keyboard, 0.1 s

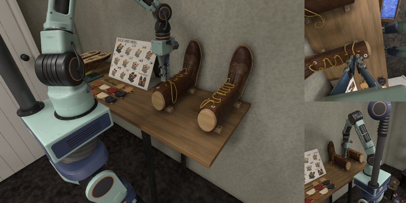R 32 351 760, 0 100 1, -66 0 -75, 6. Base. Camera 534, -4 54 84, 100 8 0

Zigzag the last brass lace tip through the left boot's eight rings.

> f5 x6
